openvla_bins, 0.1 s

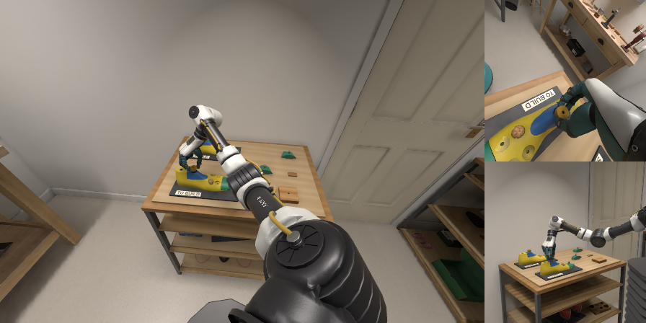R -210 24 753, -1 80 60, -90 25 -35, 18, tips 16 27 124, 25 61 126, 6 61 125, -10 43 56, -22 42 51. Base. Head -56 38. Camera 1435, 4 -76 -64

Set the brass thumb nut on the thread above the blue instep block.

128 128 128 128 128 128 10 128 128 128 128 128 128 128 128 128 128 128 128 128 128 128 128 128 128 128 128
